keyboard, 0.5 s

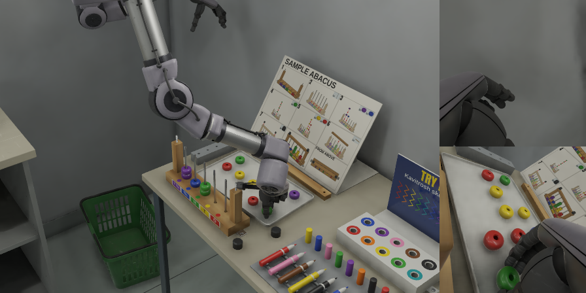R 131 1053 1257, 1 100 0, 16 0 99, 28, tips 15 25 125, 22 69 125, 5 68 126, -11 40 66, -27 38 59. L -45 783 1966, 0 100 0, -93 0 -36, 96, tips 15 12 123, 26 -105 124, 5 -106 125, -16 -106 122, -40 -102 103. Base. Camera 1073, 0 55 83, 100 0 0

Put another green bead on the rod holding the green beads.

R> a7 r32 w3 x18 thumb 1 8 -2 index 0 -4 -1 middle 0 -5 -2 ring 0 -1 -5 little 0 0 -4
